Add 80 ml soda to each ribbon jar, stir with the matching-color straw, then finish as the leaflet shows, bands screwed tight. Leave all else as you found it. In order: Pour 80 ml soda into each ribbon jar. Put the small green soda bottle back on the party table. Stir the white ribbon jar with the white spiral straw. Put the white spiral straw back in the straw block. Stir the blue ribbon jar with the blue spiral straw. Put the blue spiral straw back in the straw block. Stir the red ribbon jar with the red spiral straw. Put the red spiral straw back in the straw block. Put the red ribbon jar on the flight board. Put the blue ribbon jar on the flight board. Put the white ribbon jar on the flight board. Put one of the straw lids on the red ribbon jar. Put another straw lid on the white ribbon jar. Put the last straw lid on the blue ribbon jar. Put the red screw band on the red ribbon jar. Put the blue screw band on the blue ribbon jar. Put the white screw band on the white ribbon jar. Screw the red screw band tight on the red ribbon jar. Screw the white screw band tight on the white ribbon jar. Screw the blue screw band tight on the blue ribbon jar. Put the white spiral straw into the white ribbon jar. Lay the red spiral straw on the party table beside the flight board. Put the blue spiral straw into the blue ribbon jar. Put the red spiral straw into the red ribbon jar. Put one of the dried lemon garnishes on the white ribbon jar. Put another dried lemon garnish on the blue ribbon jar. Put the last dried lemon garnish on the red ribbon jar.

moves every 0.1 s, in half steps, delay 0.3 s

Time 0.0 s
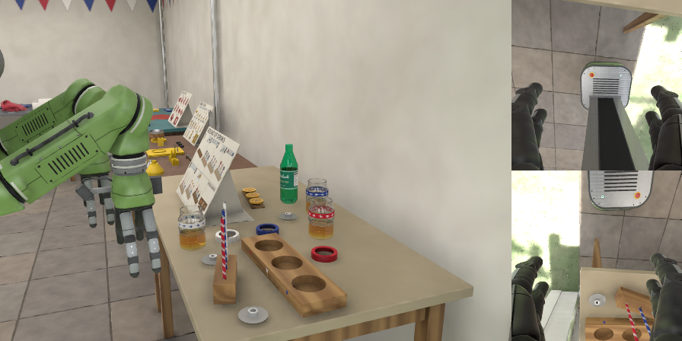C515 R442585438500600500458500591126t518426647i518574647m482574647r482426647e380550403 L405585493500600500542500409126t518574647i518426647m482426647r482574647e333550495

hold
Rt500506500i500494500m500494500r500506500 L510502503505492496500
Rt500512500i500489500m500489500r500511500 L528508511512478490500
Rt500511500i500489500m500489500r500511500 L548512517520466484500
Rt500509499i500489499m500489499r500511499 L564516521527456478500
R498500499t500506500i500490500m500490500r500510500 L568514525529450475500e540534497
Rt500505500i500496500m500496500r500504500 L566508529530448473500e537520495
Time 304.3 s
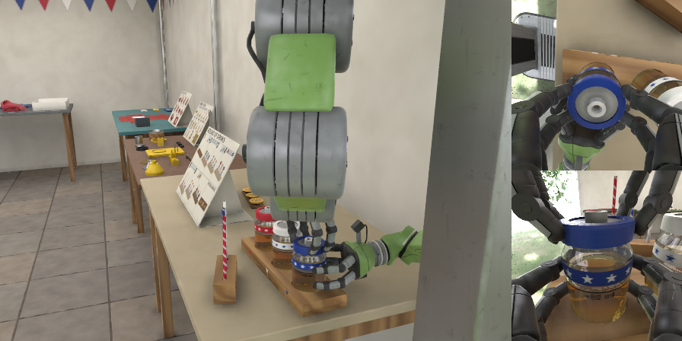C515 R528618482404511475475500597070t518458646i518544647m482544646r482459646e604575435 L526602482500600500462500593056t519536646i518464646m482463646r482536646e513547410

L501504503498600499500
L501504503498586499500
L501504503500570500500
L501506503500554500500
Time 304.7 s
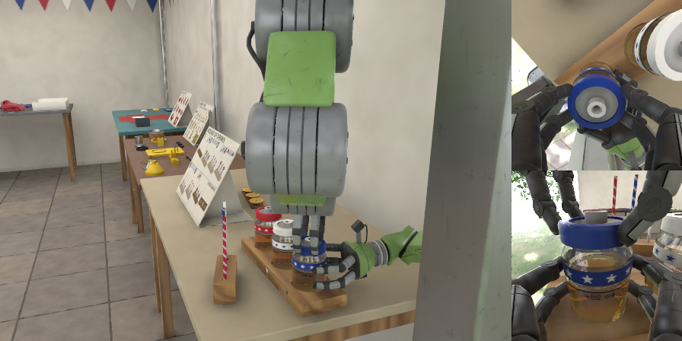C515 R528618482404511475475500597070t518458646i518544647m482544646r482459646e604575435 L526602482500600500537500593056t519536646i518464646m482463646r482536646e513544410

L501506503500544500500
L499504502498538499500
L499504502498536499500
L501504503500536500500
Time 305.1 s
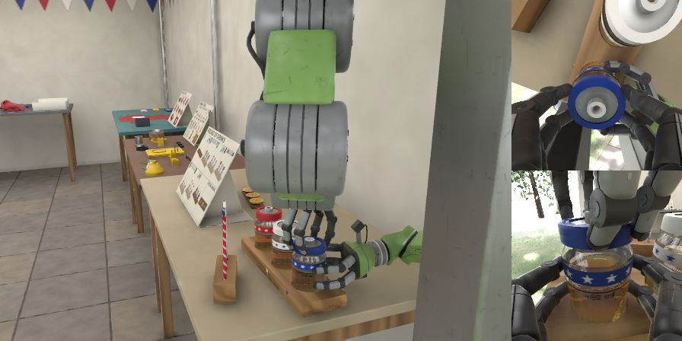C515 R528618482404511475475500597070t518458646i518544647m482544646r482459646e604575435 L526602482500600500576500565056t519535646i518464646m482463646r482536646e513542410

L501504503500538500500
L499506502498538499500
L499504502498536499500
L501504503500536500500
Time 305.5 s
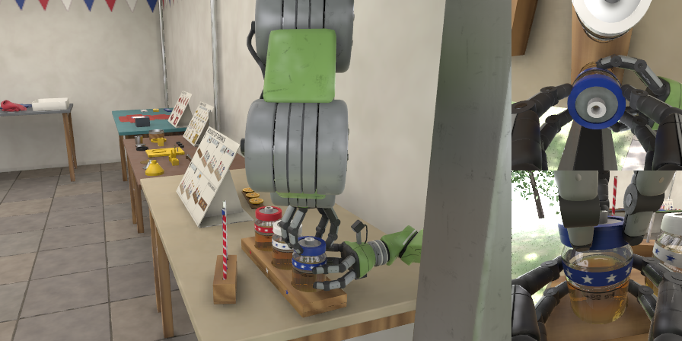C515 R528618482404511475475500597070t518458646i518544647m482544646r482459646e604575435 L526602482500600500591500541056t519535646i518464646m482463646r482536646e513541410

L501506503500538500500
L499506502498540499500
R497500501 L499506502498540499500
L500506500500532500500
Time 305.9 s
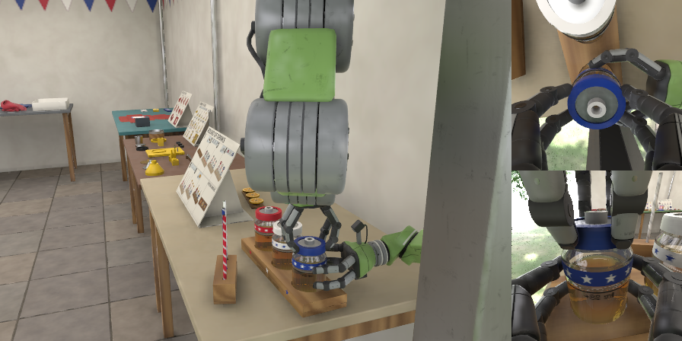C515 R528618482404511476475500597070t518458647i518544646m482543646r482459646e604575435 L526602482500600500599500516056t519535646i518464646m482464646r482536646e513540410

L500506500500524500500
R499500502500500500500 L499498506498496499500i501537488m501535489r501463488
L499498506
L500500504500502500500i501537488m501535489r501463488
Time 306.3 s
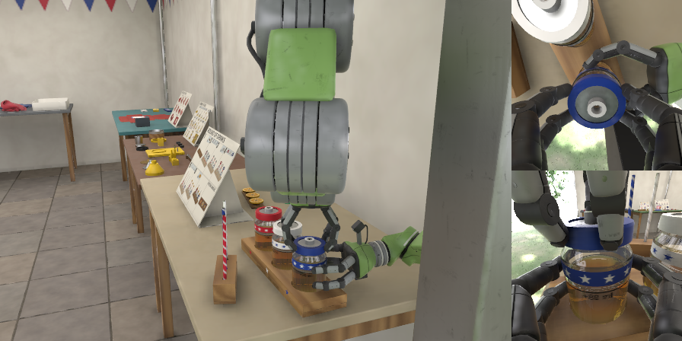C515 R528618483403511477477500597069t518458647i518543646m482543646r482459647e604575434 L526602482500600500600500495056t521535646i518463646m482464646r482537646e513540410

Li501537488m501536489r501463488
Li501537488m501536489r501463488
Rm500463492r500539489 L498498504500510500500i501537488m501535489r501463488
Re507500483 L498498504500526500500i502537488m502536489r502463488e498508478
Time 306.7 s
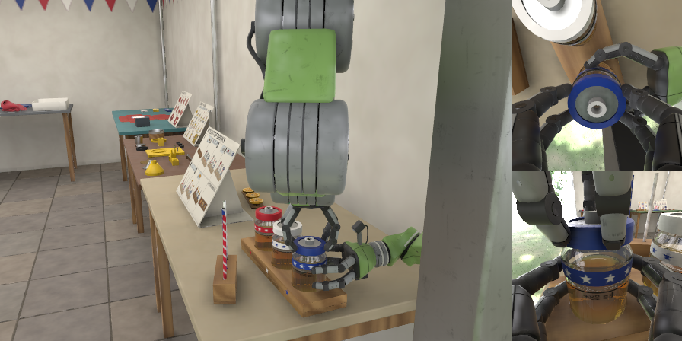C515 R528618483403511478478500598069t518458647i518543646m482543646r482459647e604575433 L526602482500600500600500500056t520535646i518464646m482464646r482536646e513540410

L500500504500532500500i502537488m502535489r502463488
L500500504500524500500i502537488m502535489r502463488
Li502537488m502535489r502462488
Li502537488m502535489r502462488
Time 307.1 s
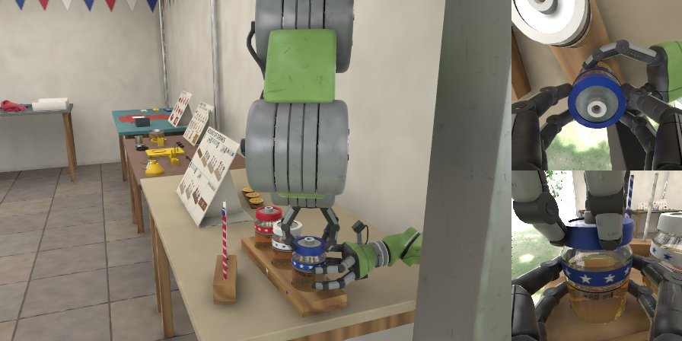C515 R528618483403511479479500598069t518458647i518543646m482543646r482459647e604575433 L526602482500600500600500491056t521535646i518464646m482465646r482537646e513541410

Li502537488m502535489r502462488
Li502537488m502535489r502462488
Li502537488m502535489r502462488
L502498505i502537488m502535489r502462488
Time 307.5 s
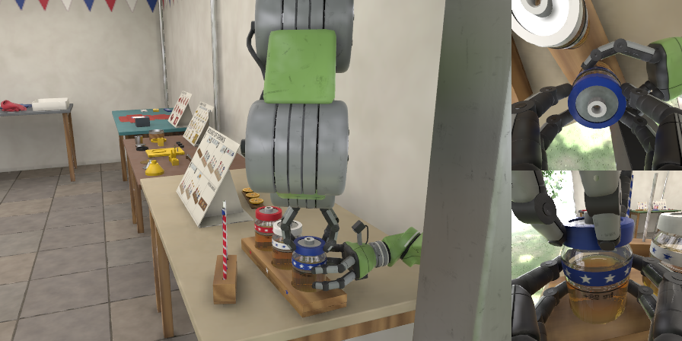C515 R528618483403511479479500598069t518458647i518543646m482543646r482459647e604575433 L526602482500600500599500489056t521535646i518463646m482465646r482537646e513541410

Li502537488m503535489r502462488
Lt497476493i503537488m503535489r503462488
Li503537488m503535489r503462488
Li503537488m503535489r503462488
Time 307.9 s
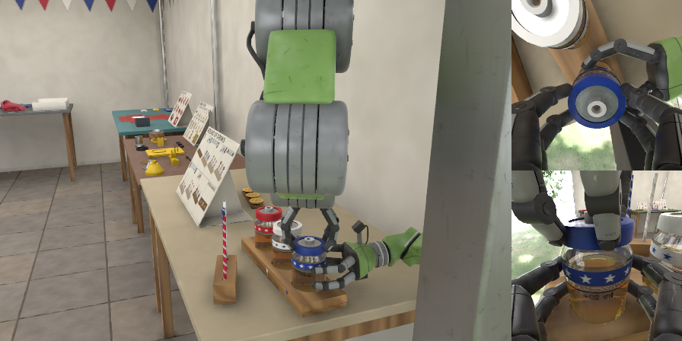C515 R528618483403511479479500598069t518458647i518543646m482543646r482459647e604575433 L526602482500600500599500489056t521535646i518463646m482465646r482537646e513541410

L500498504500514500500i503537488m503535489r503462488e498502478
L500498504500522500500i503537488m503535489r503462488
Re504500484 L502498505500532500500i503537488m503535489r503462488e498512478
L502498505500530500500i503537488m503535489r503462488
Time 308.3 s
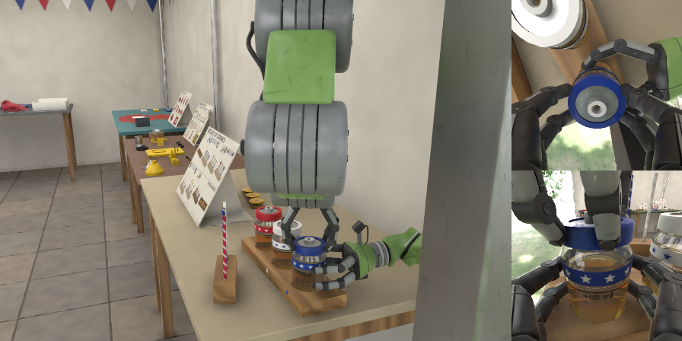C515 R528618483403511479479500598069t518458647i518543646m482543646r482459647e604575433 L526602482500600500599500489056t521535646i518463646m482465646r482537646e513541410

Li503538488m503534489r503462488
Lt496475493i504538488m504533489r504463488
Li504538488m504533489r504463488
Rt500523496i500469494m500468494r500534491 Lt496478494i503533490m503529491r503468490
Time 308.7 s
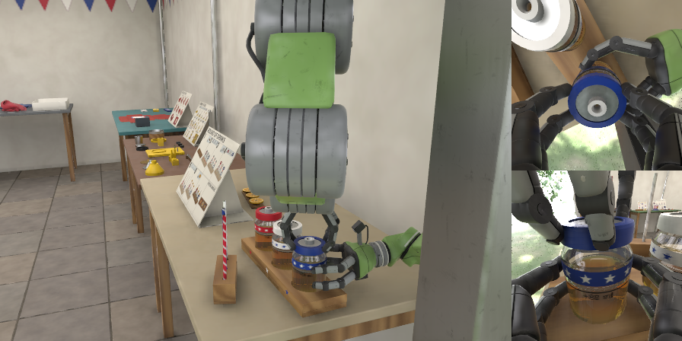C515 R528618483403511479479500598069t518458647i518543646m482543646r482459647e604576433 L526602482500600500598500480056t522535646i518463646m482466646r482537647e513544410

Rt500510499i500486499m500486499r500515498 L502498505500504500500t498491499i502514498m502513498r502486498
Rt500499500i500500501m500500501r500499500e504498484 L502498505500490500500t500501500i500500501m500500501r500500501e498516478
Rt500499500i500501500m500501500 L501498507500490500500t500501500i500499500m500499500r500501500
Rt500498500i500501500m500501500r500498500 Lt500502500i500499500m500499500r500502500
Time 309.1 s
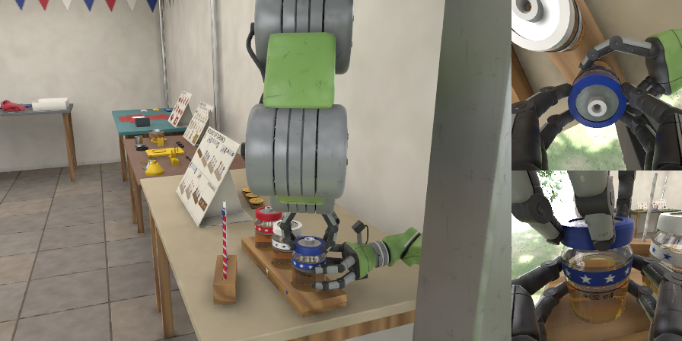C515 R528618483403511479479500598070t518458647i518544646m482543646r482459647e604576433 L526602482500600500598500481056t522535646i518463646m482465646r482537646e513544410

Rt500498500i500501500m500501500r500498500 L500490504t500502499i500498499m500499499r500502499
R498500504t500495500i500503500m500503500r500495500e506498480 L500478504t500504500i500496500m500497500r500504500e498504478
R508498506t500493500i500506500m500507500r500492500 L501472503t498506501i500494500m500494500r500506500e499504481
R523496508t500495500i500504500m500505500r500494500 L499472502t498505501i500496500m500494500r500504500e499500481
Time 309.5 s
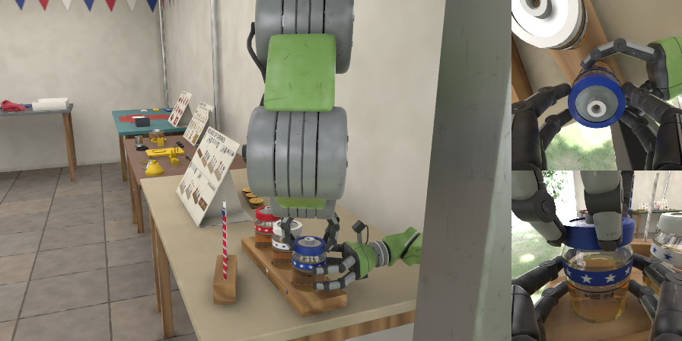C515 R528618482403511478478500597075t518456647i518546646m482546646r482457647e604576434 L526602482500600500599500488061t522538646i518461647m482462647r482539647e513546411

R539494512r500496500 L499482502t497503500m500496500
R551494516 Lm500499500
R551496516
R543496514
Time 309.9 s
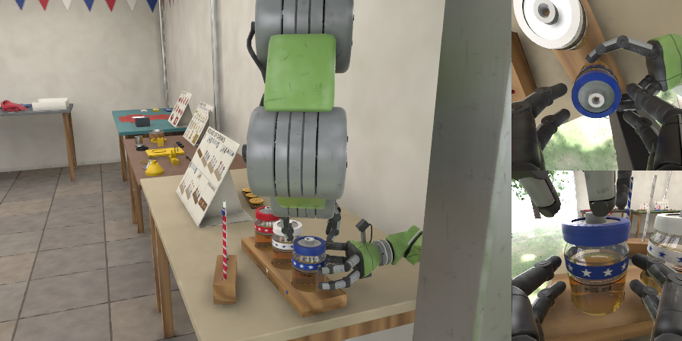C515 R531618483403511477477500597085t518449647i518551647m482551647r482450647e604575434 L526596483500600500599500487072t520543647i518456647m482456647r482544647e513546411

R528496511
R517498507
R507500504 L498498504
R501500503
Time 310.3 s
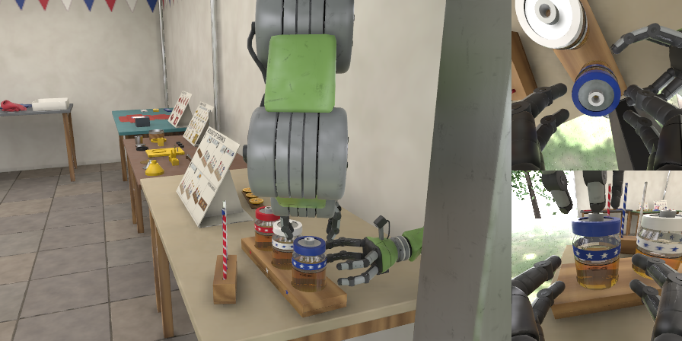C515 R542616486403511478477500597086t519449647i518551647m482551647r482449647e604575434 L526595482500600500599500487072t519544646i518456647m482456647r482544647e513546411

hold
hold
R504480522505498512500 L485484524498488499500t500495500i500504500m500504500r500496500
R510458544513496527500 L471468541494476499500t500490500i500510500m500510500r500490500
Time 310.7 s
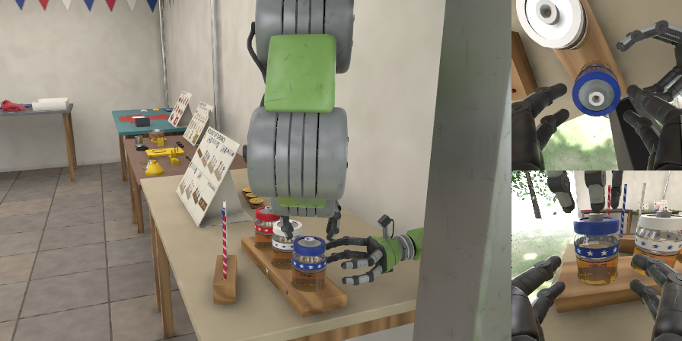C515 R544616486403511477477500597086t519449647i518551647m482551647r482449647e604575435 L526595482500600500599500487072t519544646i518456647m482456647r482544647e513546411

R516442563519496537500 L467464546492474498500t500488500i500512500m500512500r500488500
R517430575521498545500 L471470541494478499500t500488500i500512500m500512500r500488500
R516420576518502546500 L483480527497486501500t500488500i500512500m500512500r500488500
R513418568514506542500 Lt500488500i500512500m500513500r500488500
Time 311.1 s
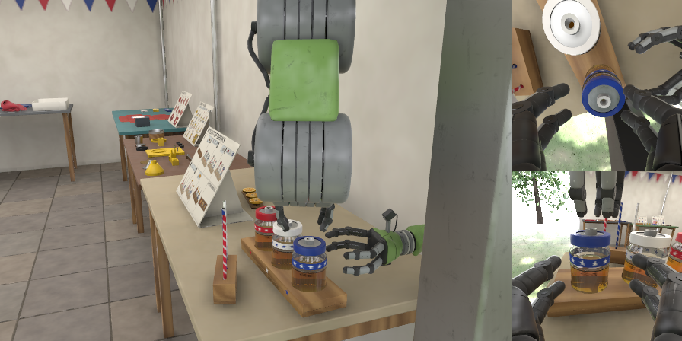C515 R545610492403499476476491597086t519449647i518551647m482551647r482449647e605575440 L522591487501600497600499498060t519537647i518461647m482461647r482539647e513543417

R510416558506514535500 L500498500500500500500t500498499i500504499m500505499r500496499e502514479
R506414548497524530500 Lt500490497i500516495m500516495r500484495
R499414540489532526500 Lt500498500i500504500m500503500r500496500
R495412536483536523500 Lt500494499i500509498m500509498r500491498
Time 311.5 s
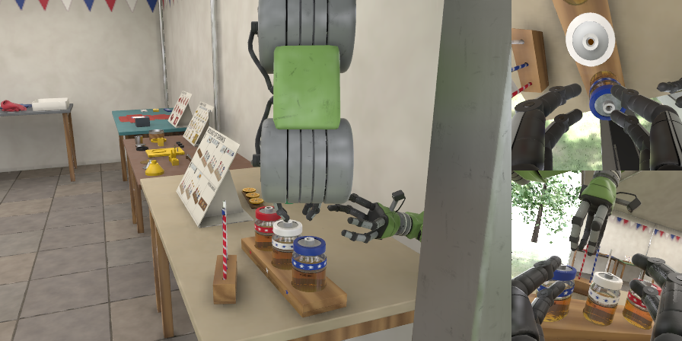C515 R549592508407471477485472595086t518449647i518551647m482551647r482449647e605572457 L520588492501600495600499507032t519523647i518475647m482476647r482525647e513540423

R495410534478540520500 Lt500487496i500518494m500518493r500483494
R495408534475542521500 Lt500499500i500501500m500502500r500499500
R495406534475542521500 Lt500505502i500493503m500492503r500507503
R496406532475542521500e506500396 Lm500487505
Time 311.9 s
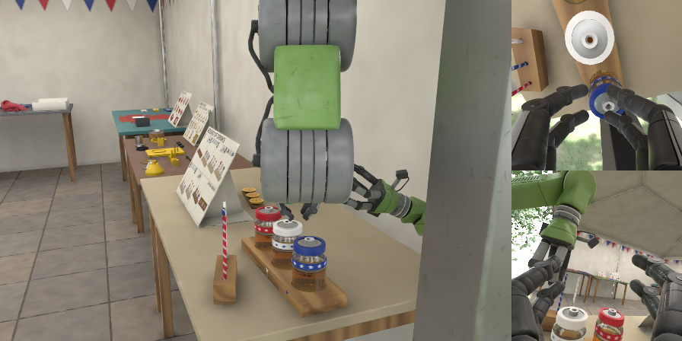C515 R550572516411454501512479597086t519449647i518551647m482551647r482449647e605573449 L520587491501600495600499506018t519518645i518484645m482484645r482516645e513542423

R499410531474542523500e512496405
R501416532475542525500e517492418
R505426532476538528500
R511438531475534530500
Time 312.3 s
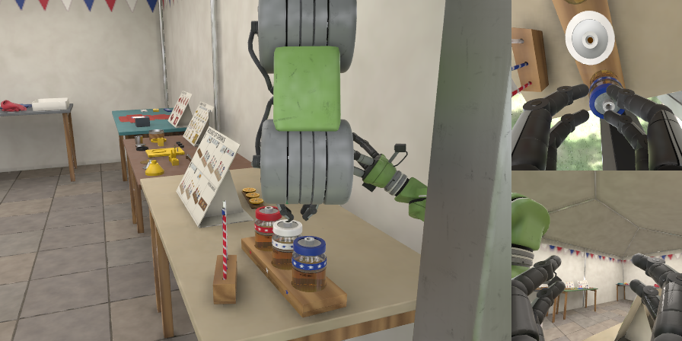C515 R549552524424446535542498591086t518449647i518551647m482551647r482449647e604573432 L520587491501600495600499506022t519520646i518481646m482482646r482518646e513542423

R518450530473530533500
R523462528473526538500
R529474527474520540500
R533486527474516545500
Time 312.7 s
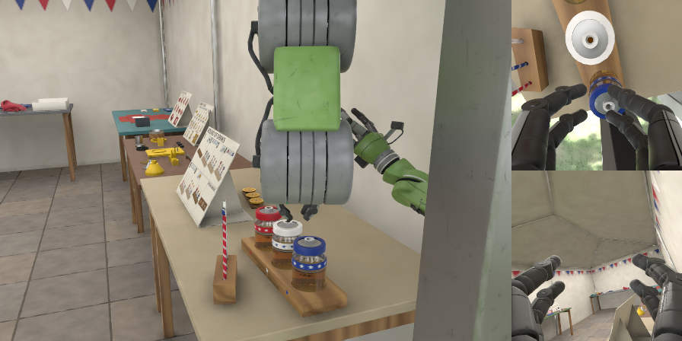C515 R552536532448441562562524575086t518449647i518551647m482551647r482449647e607572424 L520587491501600495600499506024t519520646i518480647m482481646r482520647e513542423

R540498526474514549500
R547510527473512551500
R554522527474510557500
R559530525475508559500
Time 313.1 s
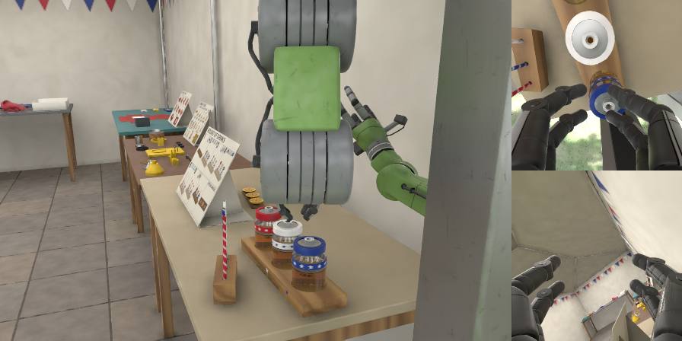C515 R560531537477442578558556559086t518449647i518551647m482551647r482449647e609572423 L520587491501600495600499506024t519520646i518480647m482481646r482520647e513542423

R561532526477508560500
R561530526477508560500
R560528523476508562500
R560528523478508563500
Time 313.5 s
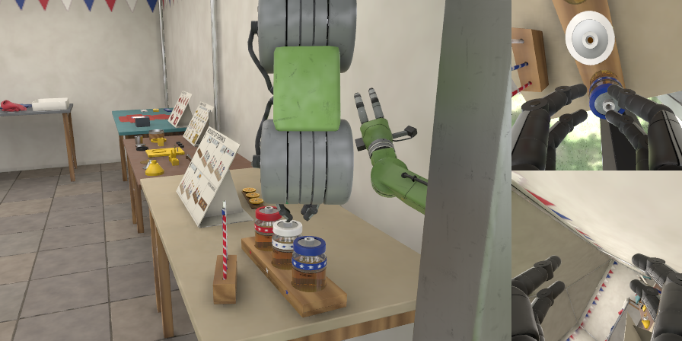C515 R573537543504453588532584543086t518449647i518551647m482551647r482449647e608571425 L520587491501600495600499506024t519520646i518480647m482481646r482520647e513542423

R558526522479508561500
R553522519479508561500
R550518513481510565500
R542514507484512564500
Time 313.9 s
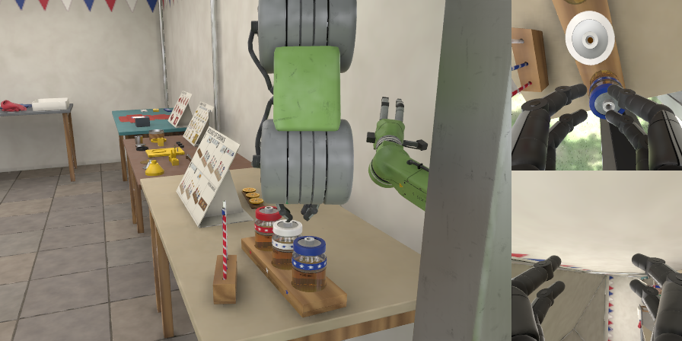C515 R587544548526475593492596528086t518449647i518551647m482551647r482449647e607570426 L520587491501600495600499506024t519520646i518480647m482481646r482520647e513542423

R533510502487514563500
R527504496488514564500
R521500491491516568500
R516496483493518569500
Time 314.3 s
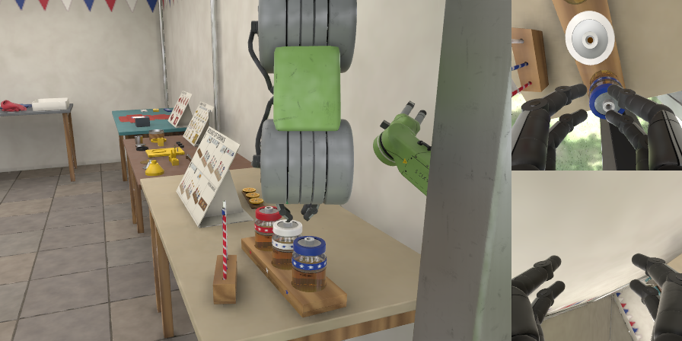C515 R598548550538502592449584519086t518449647i518551647m482551647r482449647e606568429 L520587491501600495600499506024t519520646i518480647m482481646r482520647e513542423

R508492477495520568500
R501488473495522568500
R495482468497526569500
R492480464499528570500
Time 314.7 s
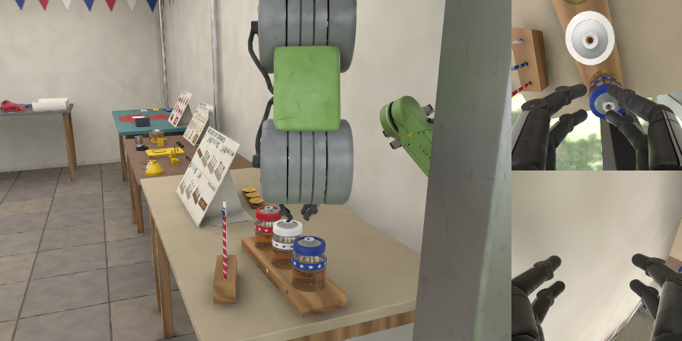C515 R603549546541528587417550524086t519449647i518551647m482551647r482449647e604566432 L520587491501600495600499506024t519520646i518480647m482481646r482520647e513542423

R490480463499526570500
R492482464497526569500
R494484469497524560500
R495486475497520548500
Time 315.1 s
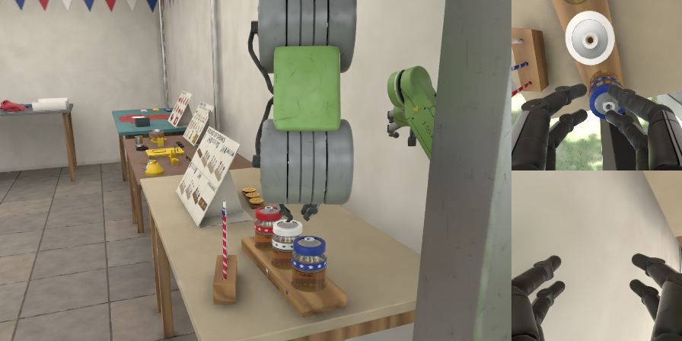C515 R602546538536549579408502540086t519449647i518551647m482551647r482449647e602564436 L520587491501600495600499506024t519520646i518480647m482481646r482520647e513542423

R496490482498514533500
R496494491500508521500
R498498499499504511500
hold
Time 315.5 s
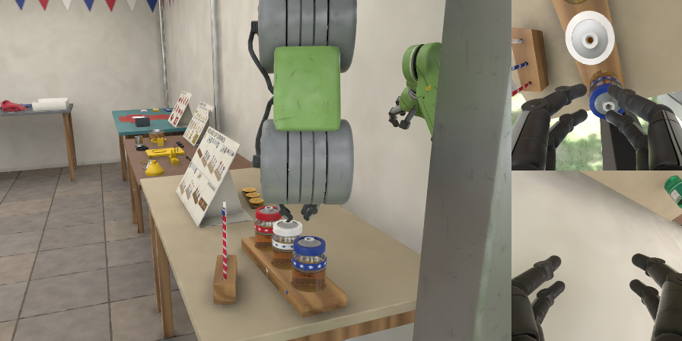C515 R600543531524563574422467554086t518449647i518551647m482551647r482449647e602561439 L520587491501600495600499506024t519520646i518480647m482481646r482520647e513542423

hold
hold
hold
hold
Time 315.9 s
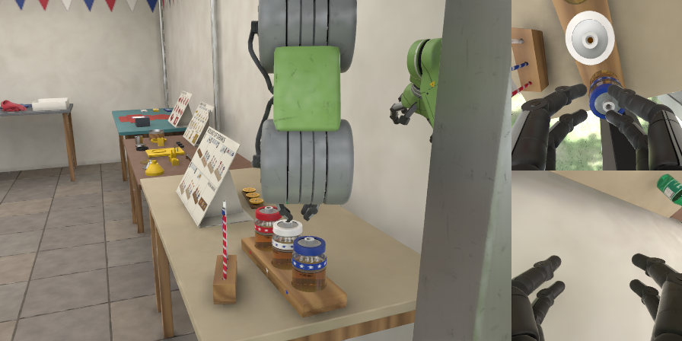C515 R600543530522564573426461556086t519449647i518551647m482551647r482449647e602561440 L520587491501600495600499506024t519520646i518480647m482481646r482520647e513542423

R498498504
hold
hold
hold
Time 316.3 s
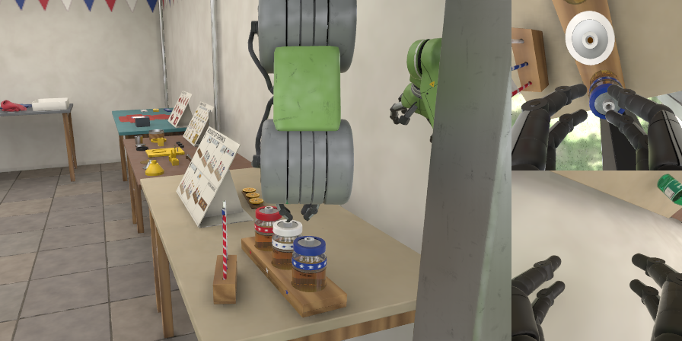C515 R600543530522564573426462556086t518449647i518551647m482551647r482449647e602561440 L520587491501600495600499506024t519520646i518480647m482481646r482520647e513542423

R498494504 L498496504
R498480504e508482477 L498482504e502484476
R496464503e508466477 L498466504e502466476
R496456503e508460477 L500458504e501458478
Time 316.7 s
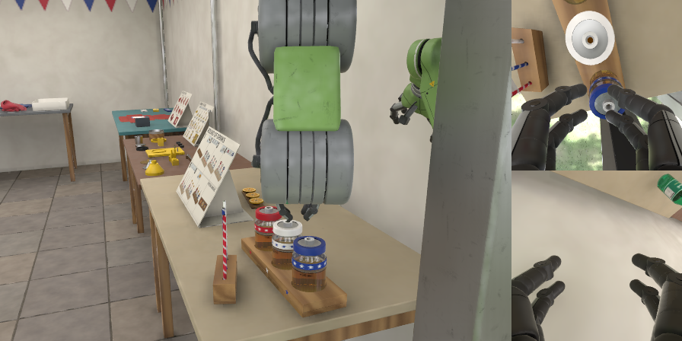C515 R600543530522564573426462556086t519449647i518551647m482551647r482449647e602561440 L520587491501600495600499506024t519520646i518480647m482481646r482520647e513542423

R498460504e508462477 L498460504e502462476
R498470504e509470475 L498468504e502470476
R498486504e509486475 Le502486476
hold
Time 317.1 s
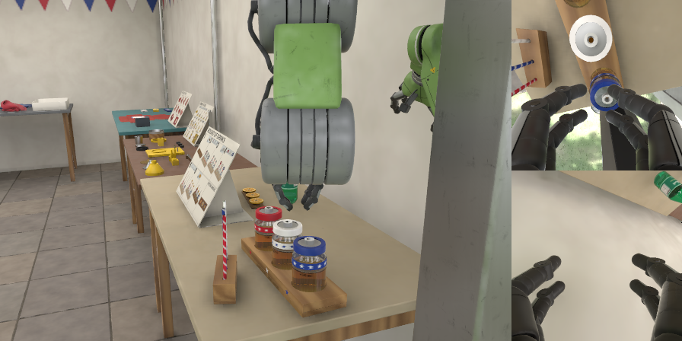C515 R600535530522564573426462555086t518449647i518551647m482551647r482449647e601554440 L520580491501600495600499506024t519520646i518480647m482481646r482520647e513535423

hold
hold
hold
hold
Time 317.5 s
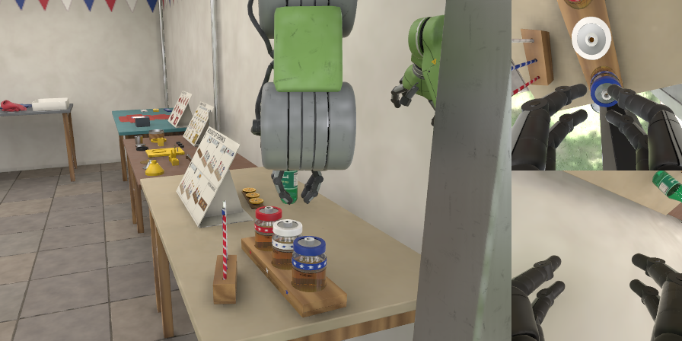C515 R600533530522564573426462556086t518449647i518551647m482551647r482449647e602550440 L520577491501600495600499506024t519520646i518480647m482481646r482520647e513531423

B499503497
B496507491
B493512483
B490517476
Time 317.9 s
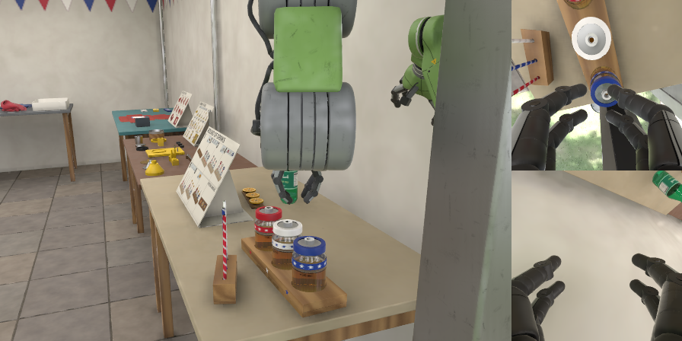C515 R600533530522564573426462556086t519449647i518551647m482551647r482449647e602550440 L520577491501600495600499506024t519520646i518480647m482480646r482520647e513531423

B488523470
B486528465
B483533458
B481537451
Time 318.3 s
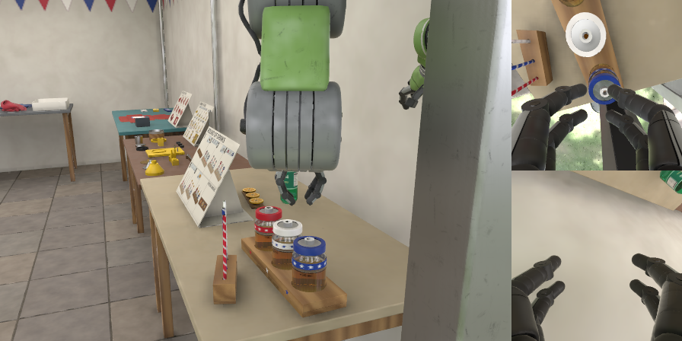C515 R604533523526565572430462560086t518449647i518551647m482551647r482449647e600550433 L521577489501600495600499500024t519520646i518480647m482480646r482520647e510531421

B479541445
B477545440
B476549436
L502498505 B474553432
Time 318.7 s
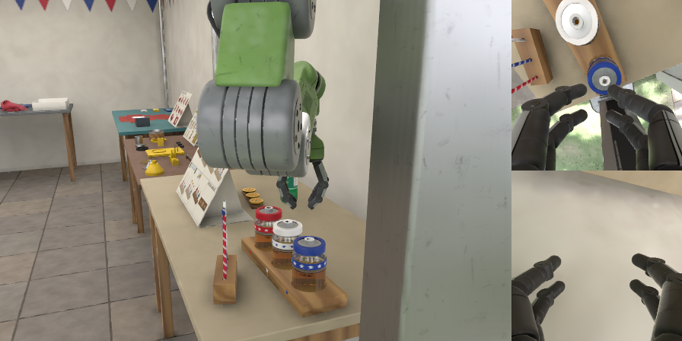C515 R608533505535564568438462569086t518449647i518551647m482551647r482449647e594550416 L522577482500600495599499487024t519520646i518480647m482481646r482520647e502531414

B473555428
B472558424
B471561422
B470563419
